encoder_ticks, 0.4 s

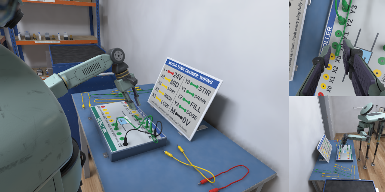R joints -80 94 73 84 69 91 88, 726 268 141, 23 -33 -92, -96 6 -27, 25. Torso joints 582. Base. Camera 168 -282 560, 68 60 -43, 68 -73 6
1142,3122,2881,3005,2838,3084,3047,25,582,0,0,2048

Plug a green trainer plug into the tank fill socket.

1221,3234,2975,3019,2997,3124,3132,25,582,0,0,2048
